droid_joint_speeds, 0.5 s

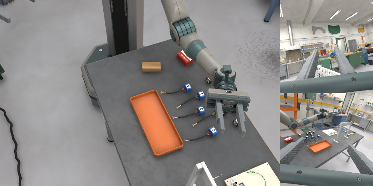R joints 43 27 -17 108 -78 76 -39, 594 -55 429, 6 97 -22, 100 -4 8, 128. L joints 33 34 32 64 103 -26 91, 758 784 405, 91 24 34, 27 -96 -3, 46. Torso joints 853. Camera 1205 690 1181, -50 -22 -84, -40 92 0

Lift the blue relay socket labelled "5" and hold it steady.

[0.00, 0.00, 0.00, 0.00, 0.00, 0.00, 0.00, 0.00, 0.28, -0.29, 0.39, -0.22, -0.02, 0.40, -0.78, 0.64, 0.000]
